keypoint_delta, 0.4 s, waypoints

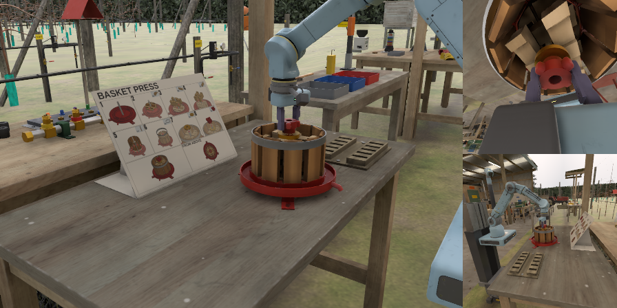R 130 282 1051, 0 100 0, 82 0 57, 40. Base. Camera 1256, 0 32 95, 100 1 0

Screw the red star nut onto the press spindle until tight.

R499500516502500548500500453 B500500500
